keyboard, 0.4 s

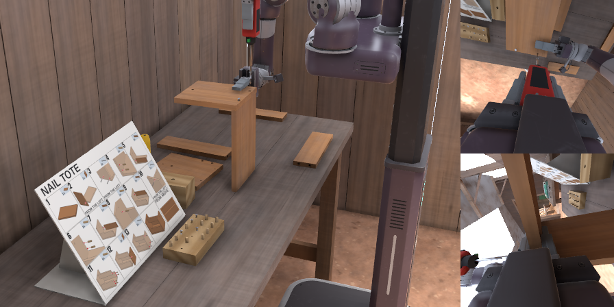R 23 635 1801, -37 -1 -93, 0 100 -1, 20. L 60 422 1791, 0 100 0, 37 0 93, 46. Base. Camera 1663, 0 42 91, 100 0 0

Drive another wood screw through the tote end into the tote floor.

R> x20 L> f10 x10
